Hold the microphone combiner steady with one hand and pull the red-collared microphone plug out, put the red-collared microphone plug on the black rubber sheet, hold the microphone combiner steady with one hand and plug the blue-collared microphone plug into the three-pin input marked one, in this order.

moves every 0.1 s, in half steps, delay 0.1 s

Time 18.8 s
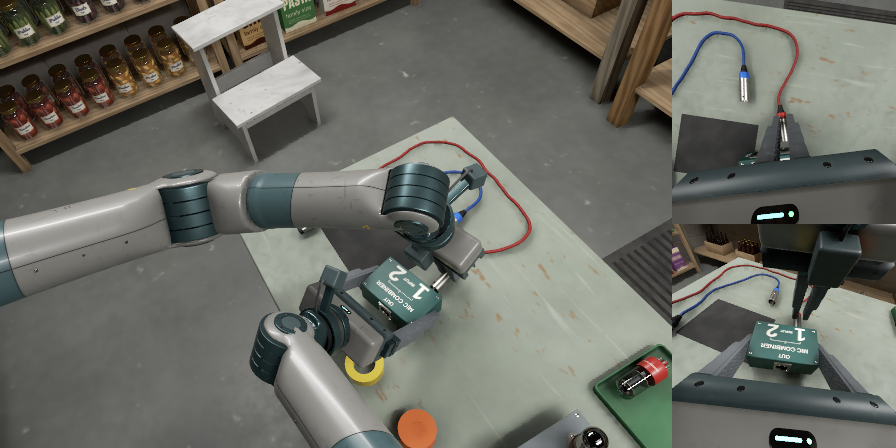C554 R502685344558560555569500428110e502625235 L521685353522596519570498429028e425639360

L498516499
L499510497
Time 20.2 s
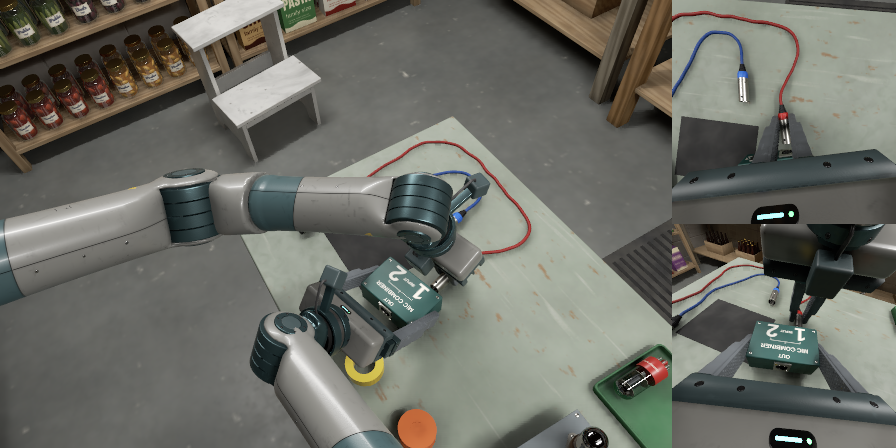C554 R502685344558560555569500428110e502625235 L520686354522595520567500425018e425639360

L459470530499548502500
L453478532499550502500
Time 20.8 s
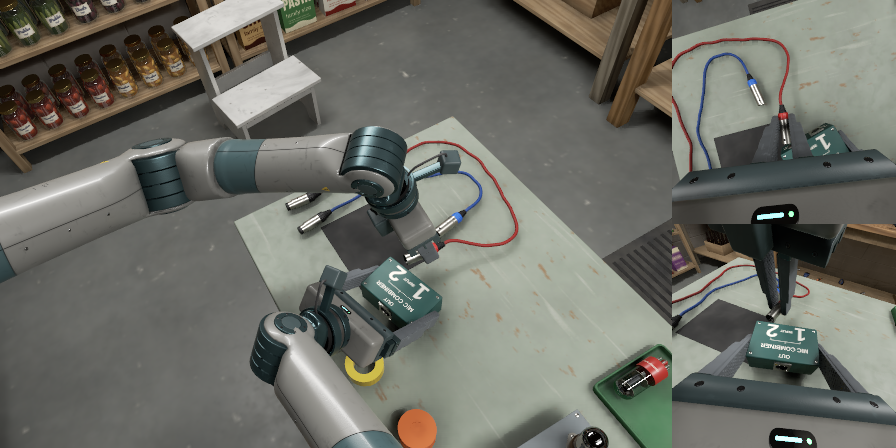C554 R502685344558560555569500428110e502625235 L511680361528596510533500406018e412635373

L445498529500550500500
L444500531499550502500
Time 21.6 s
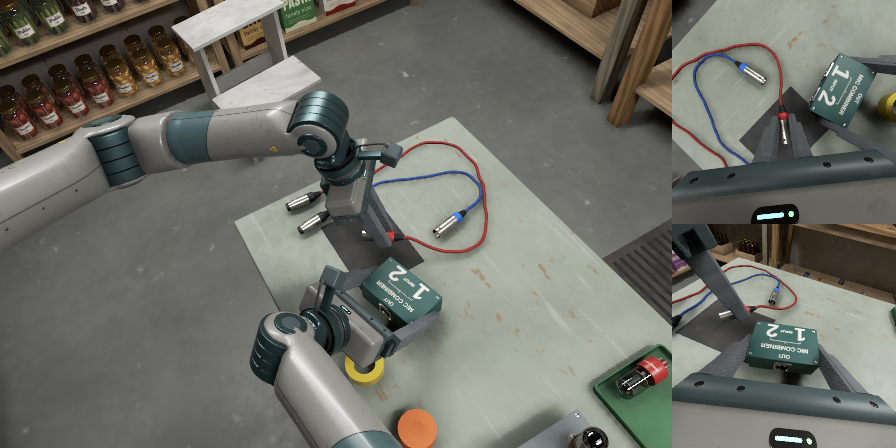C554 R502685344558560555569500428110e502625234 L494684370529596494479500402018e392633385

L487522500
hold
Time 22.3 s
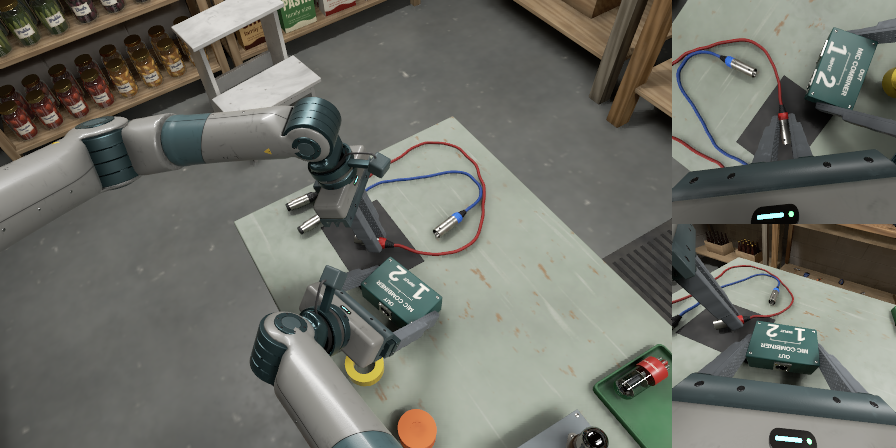C554 R502685344558560555569500428110e502625234 L492688371528596491469500405018e389634385

hold
hold
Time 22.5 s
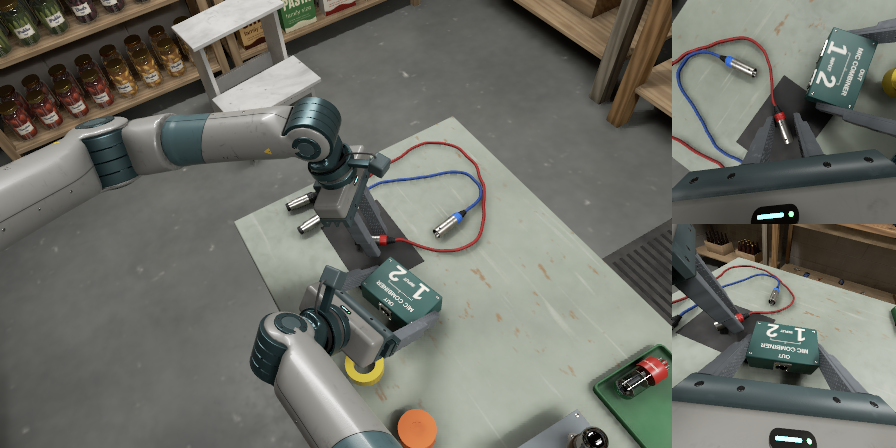C554 R502685344558560555569500428110e502625234 L492688371528596491469500405036e389634385

L498484499500496500500
L496458503500492500500
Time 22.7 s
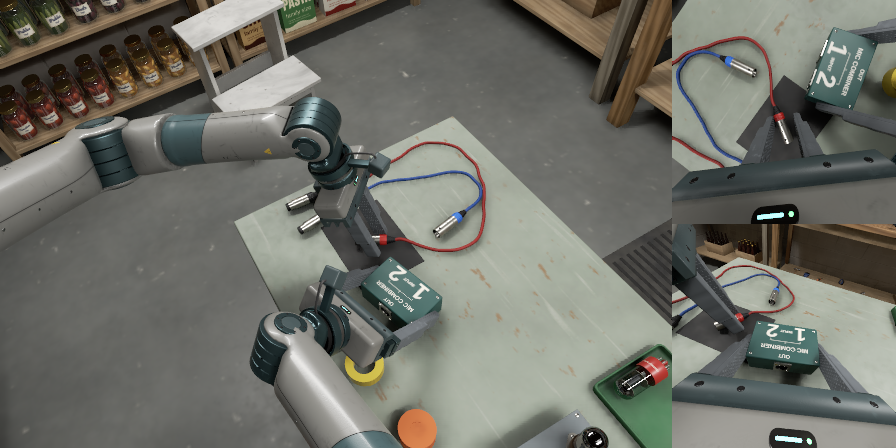C554 R502685344558560555569500428110e502625234 L492688371528596491469500405036e389634385

L502438505501480503512
L513430509500468504500
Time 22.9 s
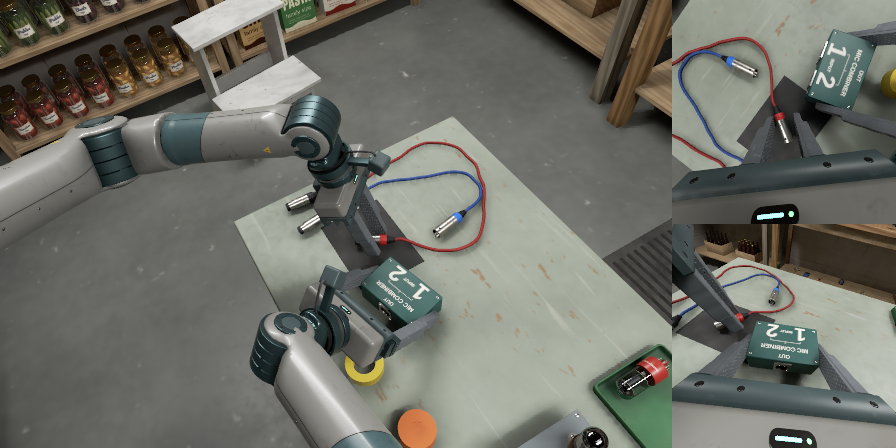C554 R502685344558560555569500428110e502625234 L491686371528596491471500404036e389634386

L529440509499458506500
L546452511499454506500
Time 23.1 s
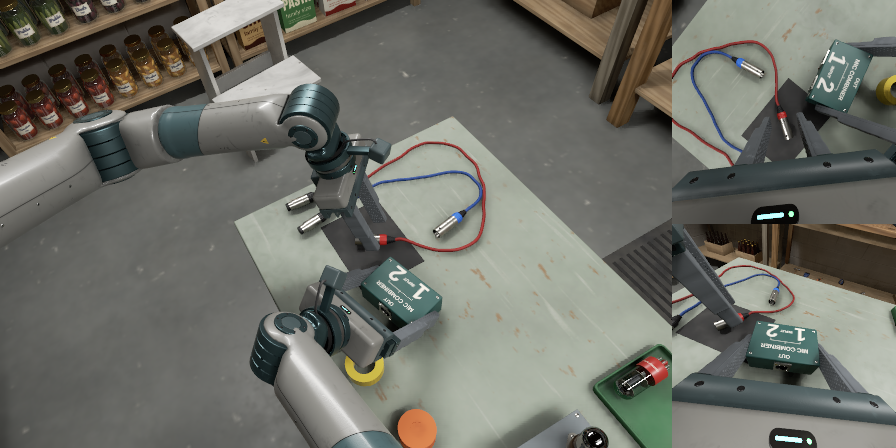C554 R502685344558560555569500428110e503625234 L492681372528596493478499403048e390631386

L558466511499452506500
L566478513501452507500
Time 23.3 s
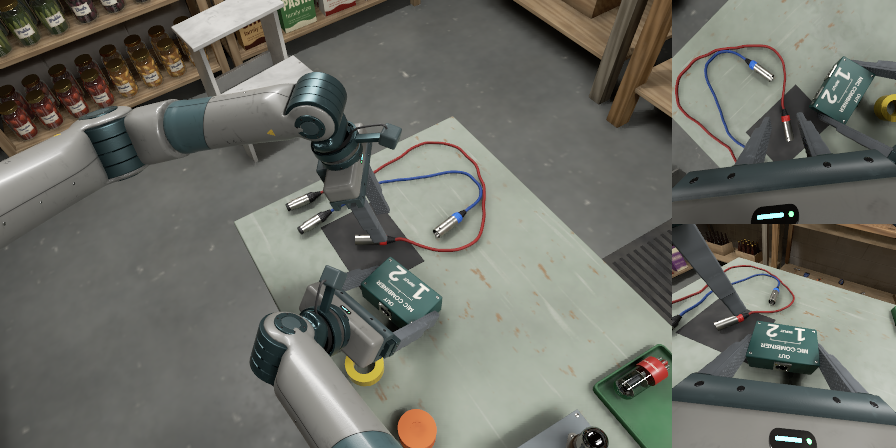C554 R502685344558560555569500428110e502625234 L495677373527596496490498401048e394630385

L569484510501450507500
L569490510501450507500
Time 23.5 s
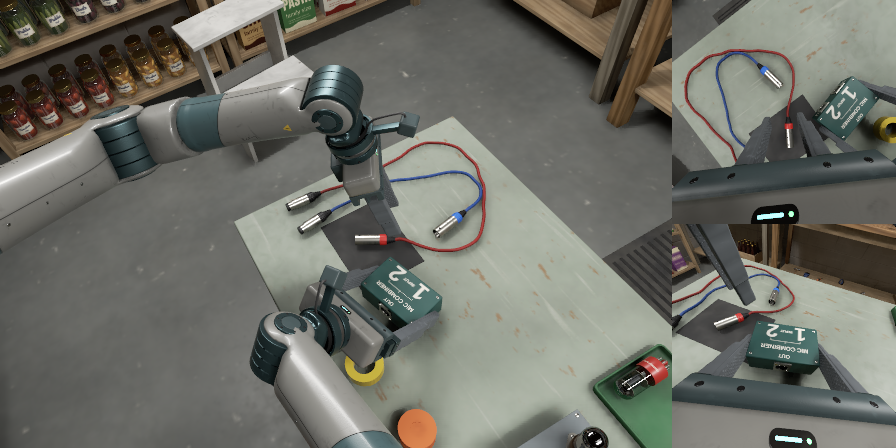C554 R502685344558560555569500428110e502625234 L500675375525597499503498400048e401628383

L569490510502450505500
L571492511500450504500
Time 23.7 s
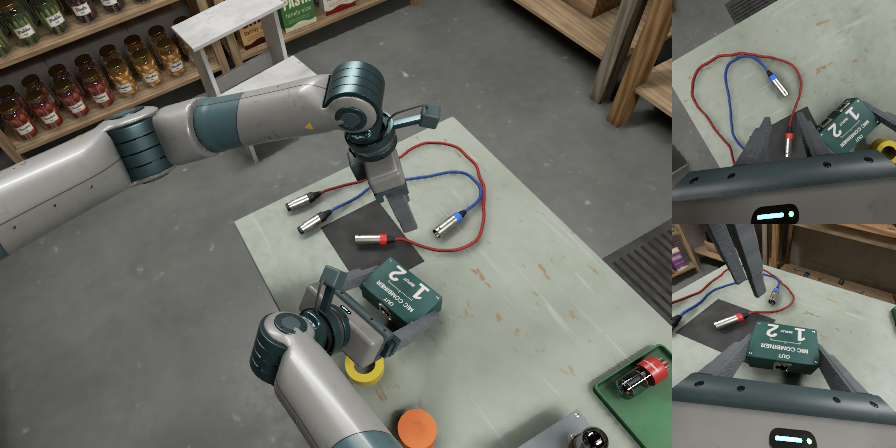C554 R502685344558560555569500428110e502625234 L506674376523597502517498402048e408627380

L571496511500450504500
L569502510502450505500
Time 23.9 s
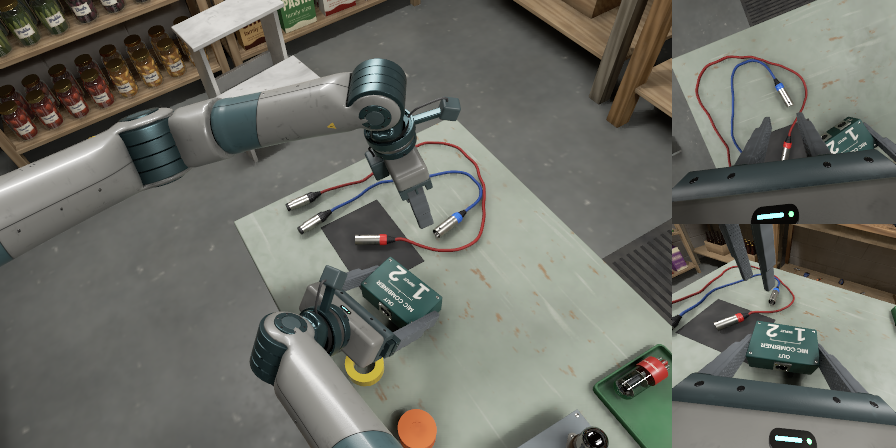C554 R502685344558560555569500428110e502625234 L512674377520598505531498405048e414625376

L559514509502454505500
L544526508502456505500
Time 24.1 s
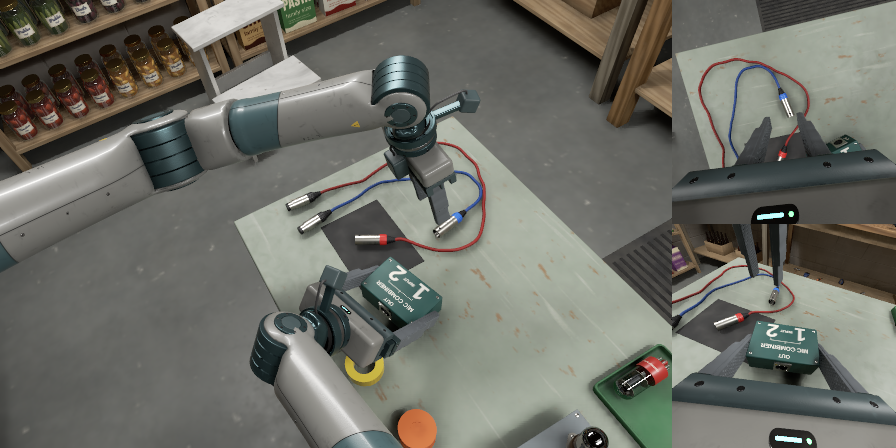C554 R502685344558560555569500428110e502625235 L517674378518598507544498410048e421623372

L527530505501466503500
hold
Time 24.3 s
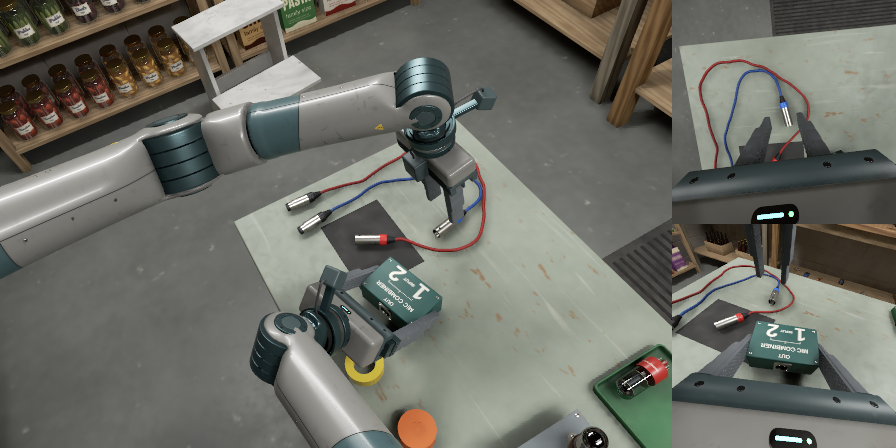C554 R502685344558560555569500428110e502625235 L522676379515598509554499416048e427622368

L504508500
hold
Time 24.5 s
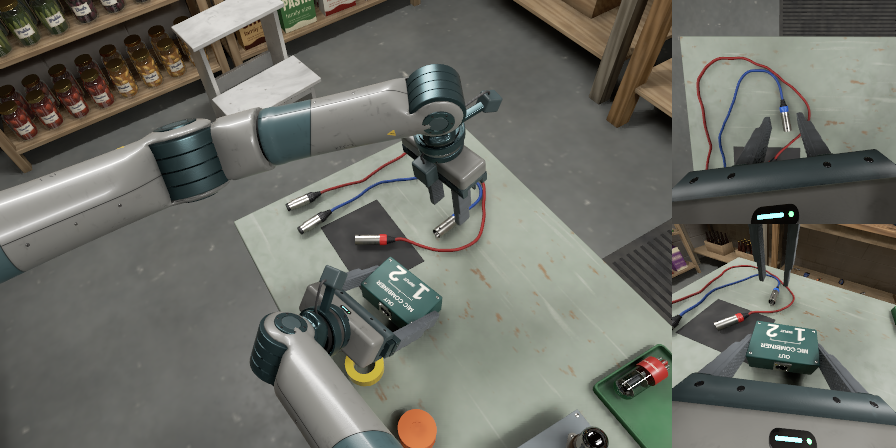C554 R502685344558560555569500428110e502625235 L523678379514599510561499421048e429622365

hold
L499498497502500501500
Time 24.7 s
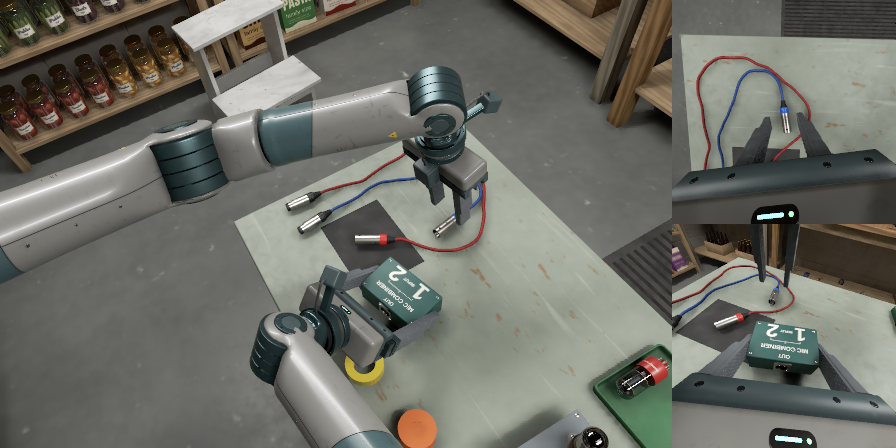C554 R502685344558560555569500428110e502625235 L523679379514599510562499421048e429622365

hold
hold
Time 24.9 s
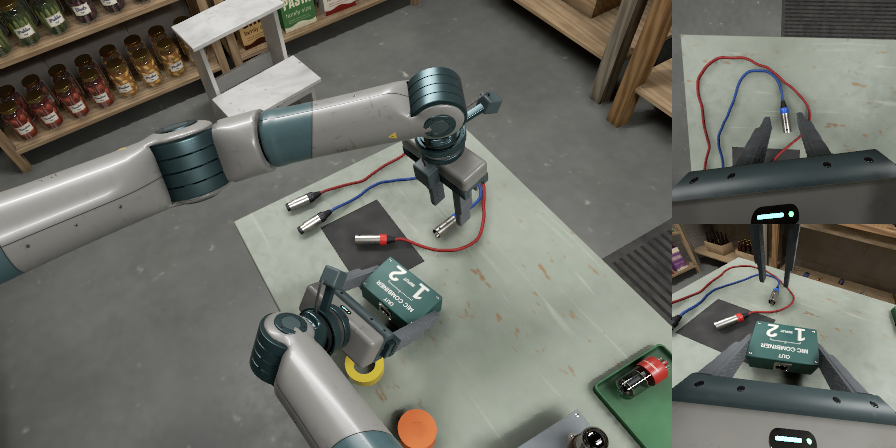C554 R502685344558560555569500428110e502625235 L524679379514599510562500421048e429622365

hold
L506520501500500500489
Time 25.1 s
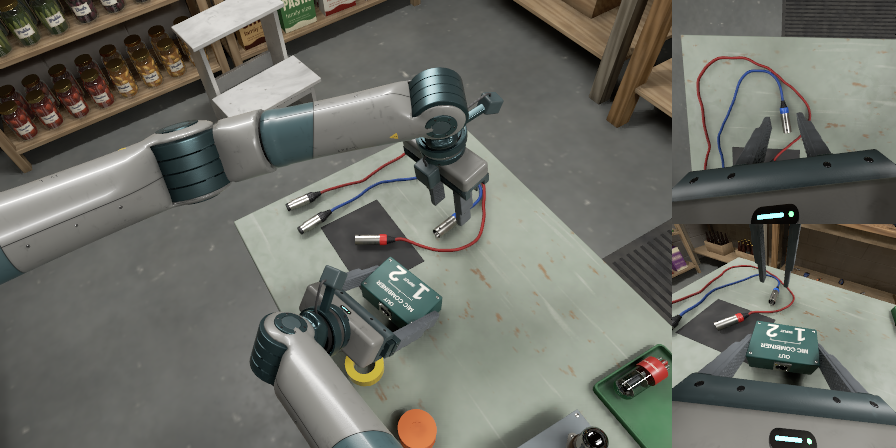C554 R502685344558560555569500428110e502625235 L524679379513599511562500421048e430622365

L512544504501498498485
L513558505
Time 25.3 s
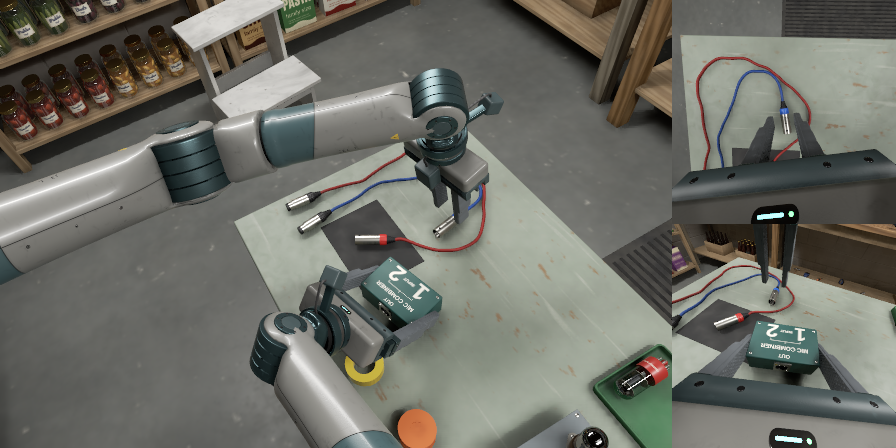C554 R502685344558560555569500428110e502625235 L524680380513599511562500421033e430622365

L509552505
L504534502
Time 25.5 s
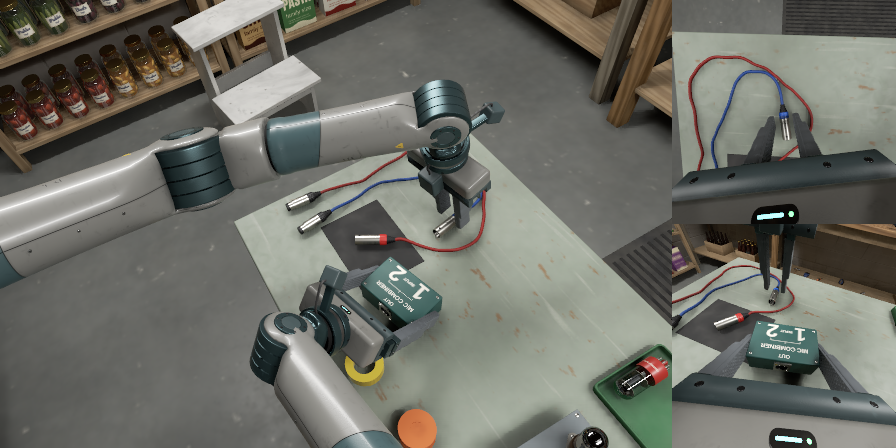C554 R502685344558560555569500428110e502625235 L525685380513598511562500422033e431623363

hold
hold
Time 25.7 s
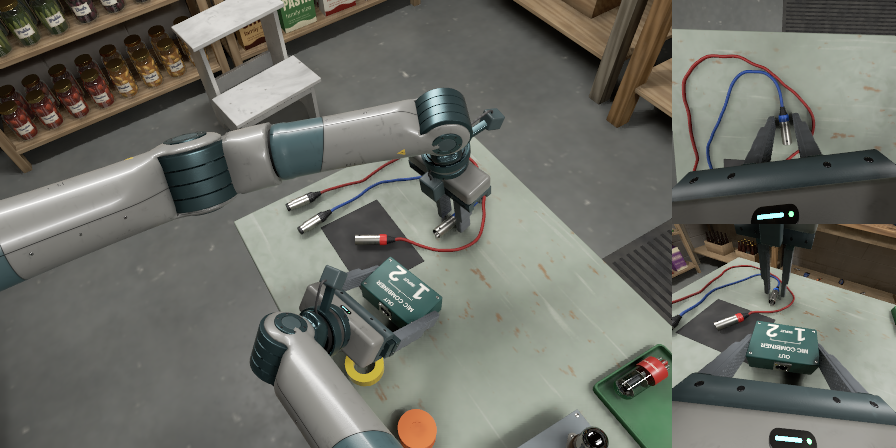C554 R502685344558560555569500428110e502625235 L526688381514598511562500422033e432624362

L499500497500500500467
hold
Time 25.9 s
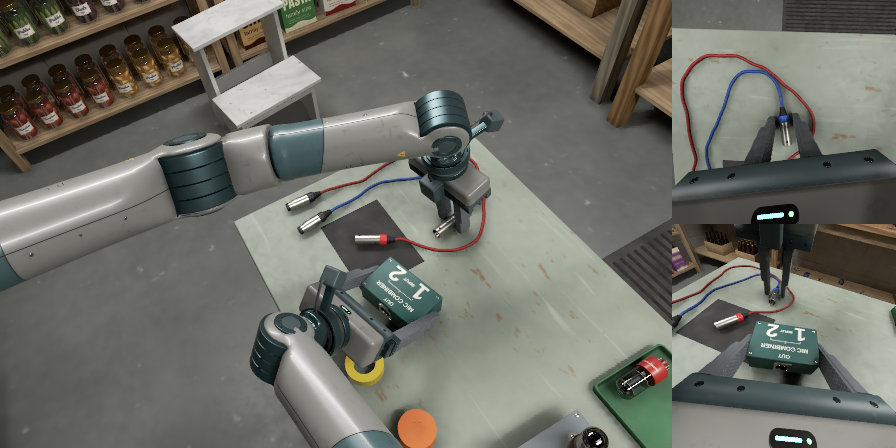C554 R502685344558560555569500428110e502625235 L526689381514598511562500422033e432625362

hold
hold
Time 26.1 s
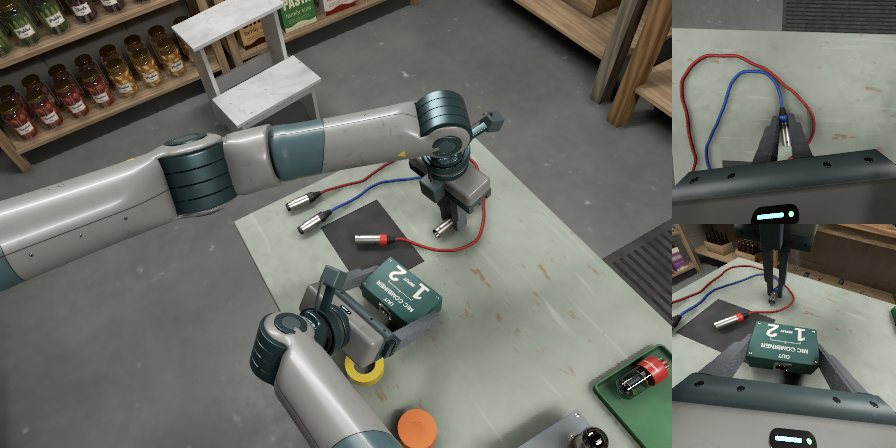C554 R502685344558560555569500428110e502625235 L526689381514598511562500422017e432625361

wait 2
L496476491
L495456479500498500500
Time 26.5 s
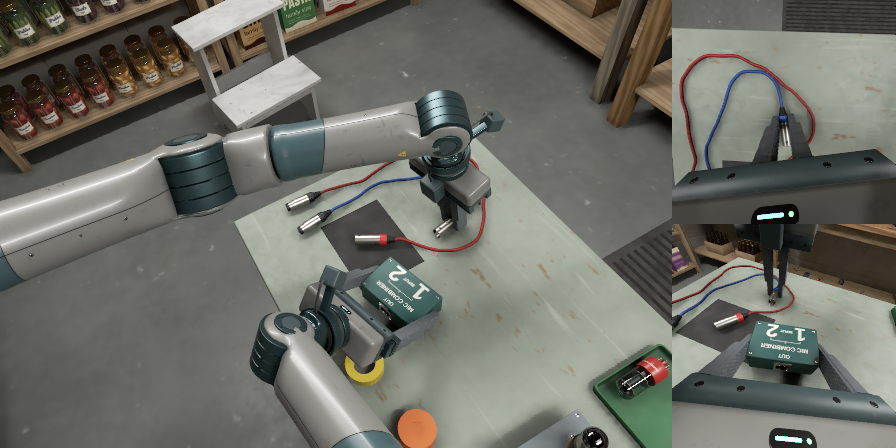C554 R502685344558560555569500428110e502625235 L526689381514598511562500422017e432625361

L494448449500494500500
L491458416500492500500e502512492
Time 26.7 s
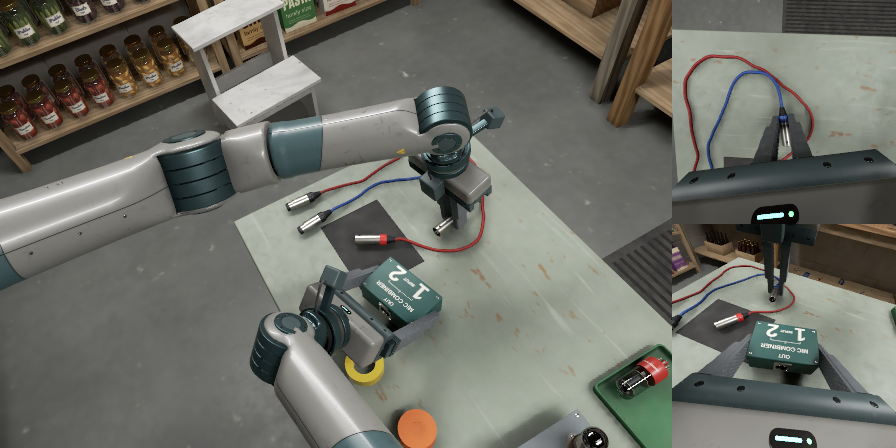C554 R502685344558560555569500428110e502625235 L526685379514598511563500422017e431624362

L487476395499490502500e504526484
L484494391499490502500
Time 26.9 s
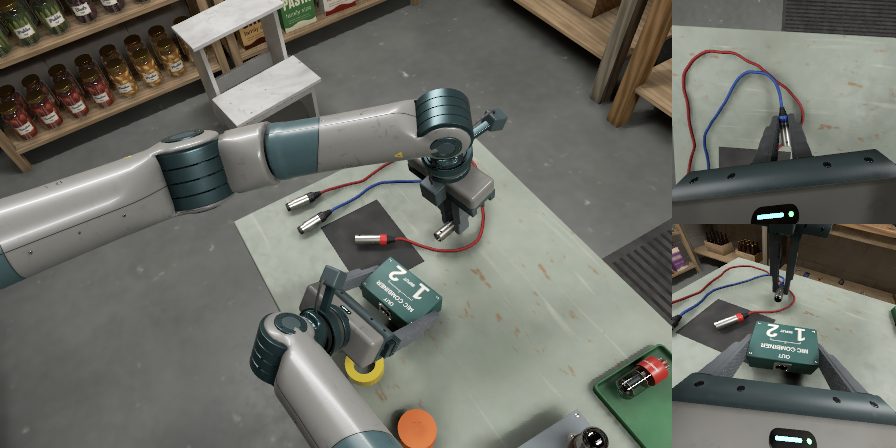C554 R502685344558560555569500428110e502625235 L525682372514598512565500424017e431624363

L482504404499492502500
L481512417499494502500
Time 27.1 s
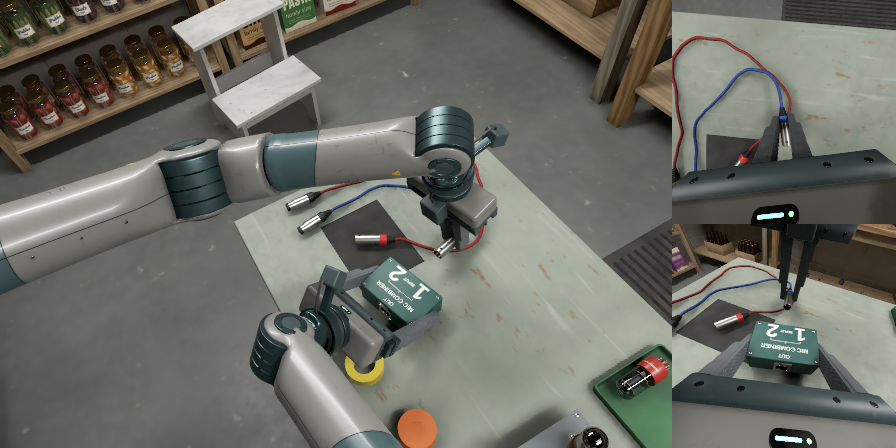C554 R502685344558560555569500428110e502625235 L524682364513598512567500426017e431627362

L481516439499494502500
L482516458
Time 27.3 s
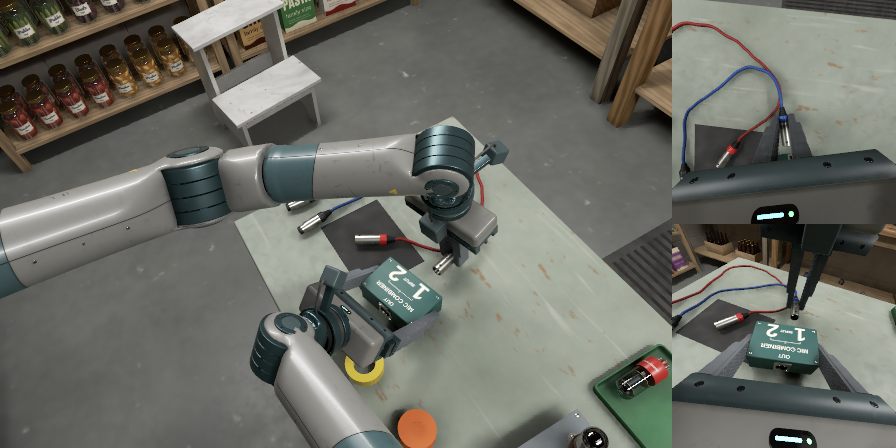C554 R502685344558560555569500428110e502625235 L522683358512599512568500427017e430630360

L486512476
hold
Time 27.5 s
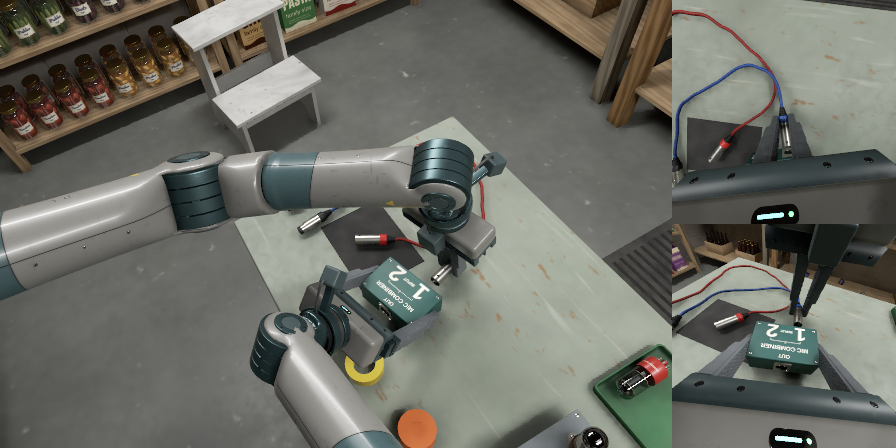C554 R502685344558560555569500428110e502625235 L521685355512599512569500428017e430631360

hold
L497498496
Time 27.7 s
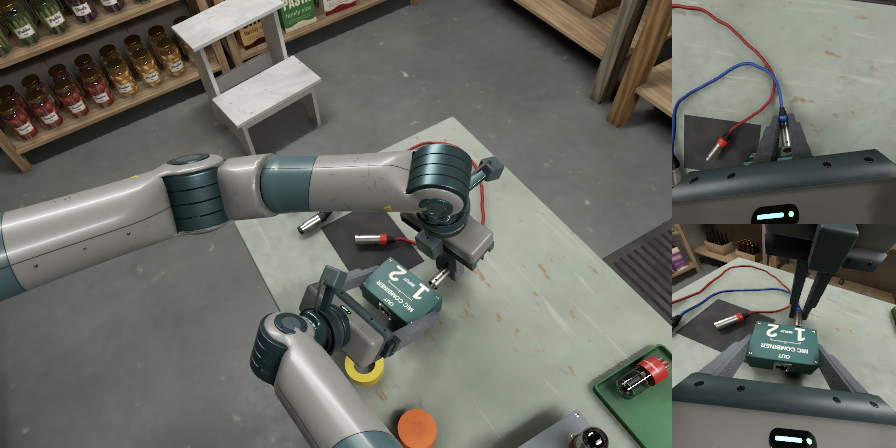C554 R502685344558560555569500428110e503625235 L521685354512599512569500428017e429632360

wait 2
L492498493500500496500
L488498489498500495500
